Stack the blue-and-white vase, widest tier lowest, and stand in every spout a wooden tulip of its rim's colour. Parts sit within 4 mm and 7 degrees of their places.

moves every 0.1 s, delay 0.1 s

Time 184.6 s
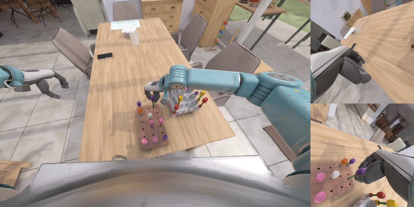C557 R495613335500600500418500557020t516529625i520564626m503564626e585563305 L394590326500600500494500400041t515481624i521425626m504425625e362536236 E498557

R535463510
R537465510
R539467510
R540470510
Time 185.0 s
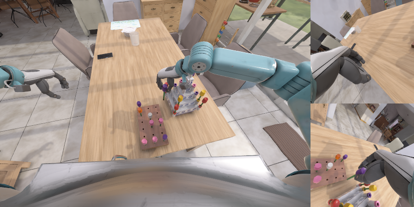C557 R511597339500600500418500557020t516529625i520564626m503564626e598553302 L394590326500600500494500400041t515481624i521425626m504425625e362536236 E498557

R540476509499500499500
R538482507
R533489505
R527495502
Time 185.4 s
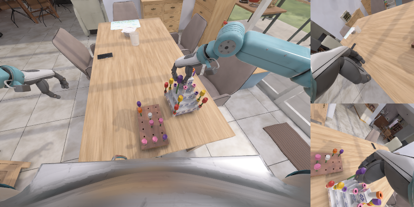C557 R528587342501600500418501557020t516529625i520564626m503564626e609547294 L394590326500600500494500400041t515481624i521425626m504425625e362536236 E498557

R519500501
R511504500e507497493
R505507499
R502507500
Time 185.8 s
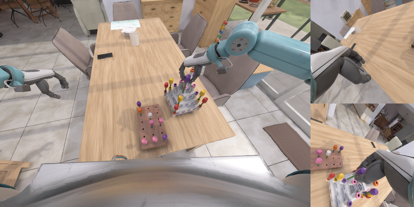C557 R535588343501600499418501557020t516529625i520564626m503564626e614546290 L394590326500600500494500400041t515481624i521425626m504425625e362536236 E498557

R500506500
R500504500
hold
R500500500
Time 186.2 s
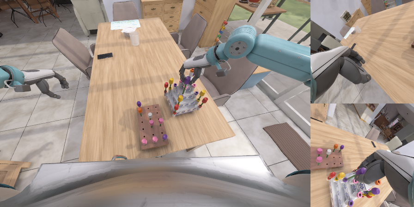C557 R535590343501600499418501557020t516529625i520564626m503564626e614546289 L394590326500600500494500400041t515481624i521425626m504425625e362536236 E498557

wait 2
R500504501499500501500
R500508501498500502500
R500512500
R500514500
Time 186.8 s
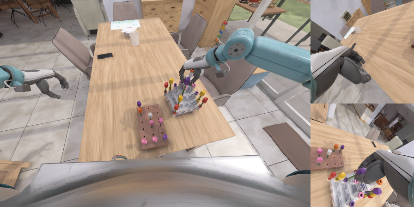C557 R535592343499600498418501557020t516529625i520564626m503564626e614547289 L394590326500600500494500400041t515481624i521425626m504425625e362536236 E498557

R501519500
R500522500
R500523500
R500519500
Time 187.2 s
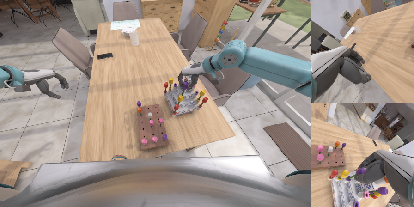C557 R535601343499600497418501557020t516529625i520564626m503564626e614550288 L394590326500600500494500400041t515481624i521425626m504425625e362536236 E498557

R500513500
R500507500
hold
hold
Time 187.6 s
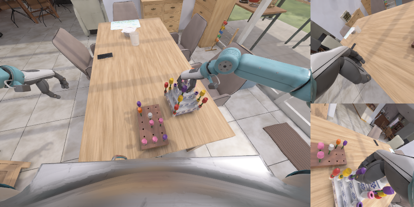C557 R535606343499600497418501557020t516529625i520564626m503564626e613553288 L394590326500600500494500400041t515481624i521425626m504425625e362536236 E498557

hold
hold
Rt499501500i501499500m501500500
R500499500t499500500i500499500m501500500
R500495500t500499500i500501500m500501500
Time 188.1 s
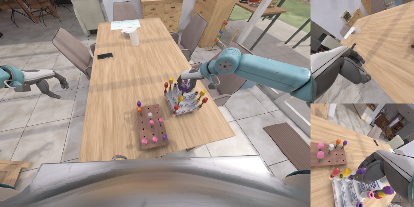C557 R535606343499600497418501557021t516528625i521565626m504564626e613553288 L394590326500600500494500400041t515481624i521425626m504425625e362536236 E498557

R500489500i499501500m499501500
R500482500t501499500i499502500m499502500
R499479500t500498500i500503500m500502500
R494482500t500494499i500506499m500506499
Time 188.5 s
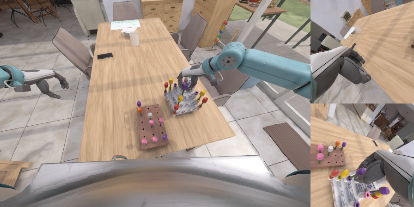C557 R535600343499600498418501557025t516526626i520566626m503566626e614551288 L394590326500600500494500400041t515481624i521425626m504425625e362536236 E498557

R487487499t499493499i501508499m501507499
R475494498i501506499e489497513
R465502497501500500500t499498500i501503500
R458512495
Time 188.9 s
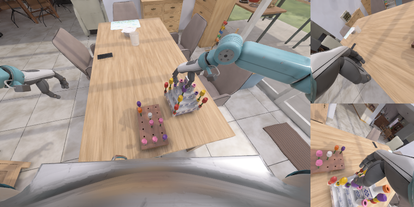C557 R527595342499600498418501557038t515520625i521574625m504573625e611549292 L394590326500600500494500400041t515481624i521425626m504425625e362536236 E498557

R454521494501500499500
R453527495i500499500
R454530496501500500500
R455530498
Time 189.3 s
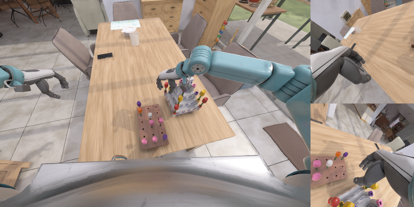C557 R508605340500600499418501557038t515520625i521574626m504574625e598555301 L394590326500600500494500400041t515481624i521425626m504425625e362536236 E498557

R456530500501500500500e460517513
R455530501e458516511
R455529502
R458527503
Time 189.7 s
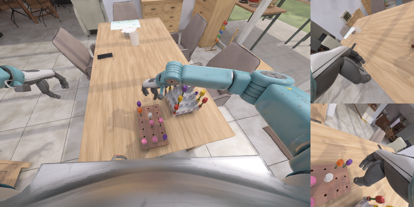C557 R488618340501600499418501557038t515520625i521573626m504574625e580563307 L394590326500600500494500400041t515481624i521425626m504425625e362536236 E498557

R463523503
R471520502
R479517502
R488514502
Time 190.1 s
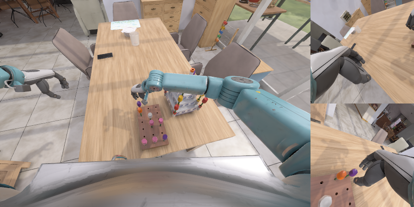C557 R474628341501600499418501557038t515520625i521573626m504574625e564569308 L394590326500600500494500400041t515481624i521425626m504425625e362536236 E498557

R495511501
R499507500
R500503500
hold
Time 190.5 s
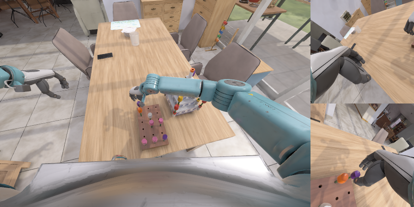C557 R471632341500600500418501557038t515520625i521573626m504574625e560572307 L394590326500600500494500400041t515481624i521425626m504425625e362536236 E498557

hold
R500505499
R500511499
R500516499
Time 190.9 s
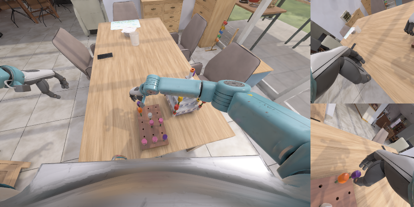C557 R471633341500600500418501557038t515520625i521573626m504574625e560572307 L394590326500600500494500400041t515481624i521425626m504425625e362536236 E498557

R500518500
R500515500
R500511500
R500505500501500500500
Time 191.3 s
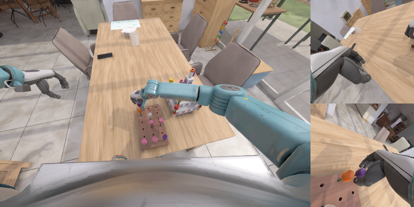C557 R471640341500600500418501557038t515520625i521573626m504574625e558575305 L394590326500600500494500400041t515481624i521425626m504425625e362536236 E498557

hold
R500500500
hold
Rt501510500i500493500m500492500
Ri500490500m500490500
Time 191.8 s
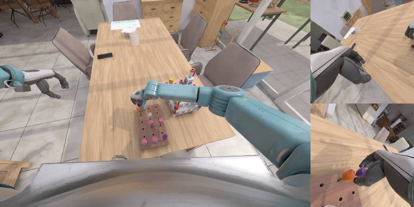C557 R471641341500600500418500557038t515520625i521573626m504573625e558576304 L394590326500600500494500400041t515481624i521425626m504425625e362536236 E498557

hold
hold
Rt500504499i500497500m500495500
Rt501507498i500496499m500494499
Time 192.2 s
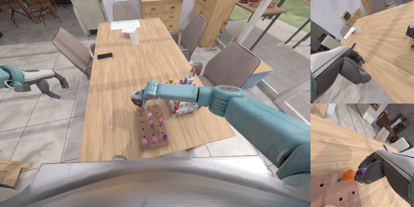C557 R471641341500600500418500557022t516527625i521565626m504565626e558576304 L394590326500600500494500400041t515481624i521425626m504425625e362536236 E498557

Rt501508497i499495499m500493499
Rt500509497i499495498m500493497
Rt500511496
Rt499513496i500495498m501494496
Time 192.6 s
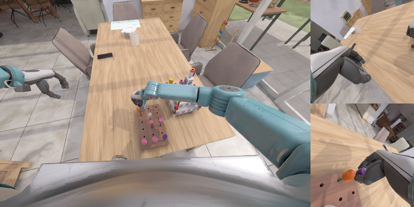C557 R471641341500600500418500557020t517527625i521563625m504563626e558576304 L394590326500600500494500400041t515481624i521425626m504425625e362536236 E498557

hold
hold
hold
R500494500
